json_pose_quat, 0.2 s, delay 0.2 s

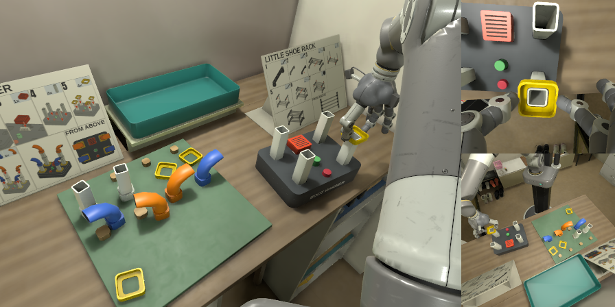R 702 -105 190, -1 0 -100, 64 -77 -1, 55, tips 0 -41 176, 30 94 176, 0 37 178, -30 94 177. Camera -29 191 706, 73 6 -69, 16 -98 8
{"arm": {"position": [0.702, -0.105, 0.190], "rotation": [0.002, -0.941, -0.338, 0.003], "gripper": 0.055, "thumb": [0.000, -0.041, 0.176], "index": [0.030, 0.094, 0.176], "middle": [0.000, 0.037, 0.178], "ring": [-0.030, 0.094, 0.177]}}

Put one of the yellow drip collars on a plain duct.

{"arm": {"position": [0.701, -0.105, 0.185], "gripper": 0.041, "thumb": [0.000, -0.035, 0.175], "middle": [0.000, 0.028, 0.176], "ring": [-0.030, 0.095, 0.176]}}
